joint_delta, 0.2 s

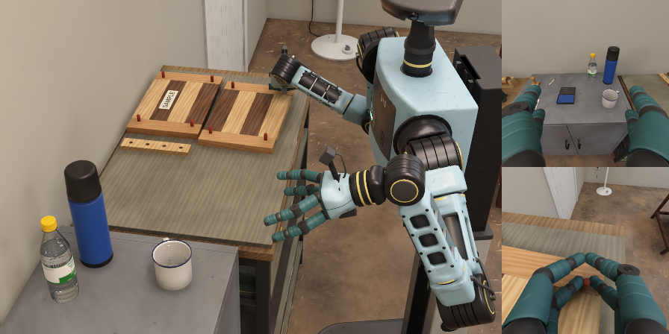R joints -15 13 37 119 -24 -90 149, 263 -619 71, -7 -76 -65, -100 9 0, 0, tips 19 -7 130, 19 7 130, -19 12 132, -19 -10 131. L joints -11 49 67 141 -92 85 -87, 386 374 407, 90 -24 -38, -27 -96 -4, 112, tips 19 66 131, 19 -66 131, -19 -66 131, -19 66 131. Torso joints 752. Base. Camera 507 1335 1222, -6 -80 -60, -100 8 -1

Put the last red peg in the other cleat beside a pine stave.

R500499500500500501500500t500500500i500499499m500495498r500504498 B500500500
